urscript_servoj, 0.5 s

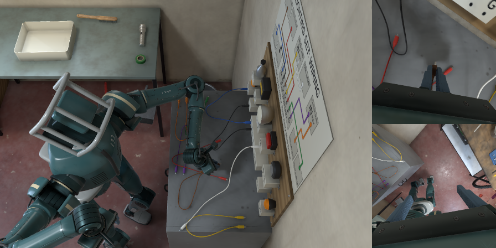R joints 160 49 -118 100 -42 110 -131, 322 -252 1339, 0 0 -100, 0 -100 0, 110. L joints 87 53 -105 119 50 -93 122, 455 292 963, 36 43 -83, 77 -63 1, 11. Torso joints 452. Base. Camera 671 -365 2421, -26 46 -85, 88 47 -1
servoj([2.8005, 0.8541, -2.0601, 1.7527, -0.7357, 1.9283, -2.2867]) # right
rq_move(0) # right
servoj([1.5206, 0.9234, -1.8334, 2.0804, 0.8692, -1.6184, 2.1276]) # left
rq_move(230) # left
set_torso([0.452])
set_base([0.000, 0.000, 0.0000])

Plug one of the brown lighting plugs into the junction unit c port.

servoj([2.8010, 0.8531, -2.0596, 1.7517, -0.7351, 1.9289, -2.2866]) # right
servoj([1.6888, 1.3203, -1.8063, 2.1448, 0.9205, -1.3809, 1.5304]) # left
rq_move(255) # left
set_base([0.000, 0.000, -0.0001])
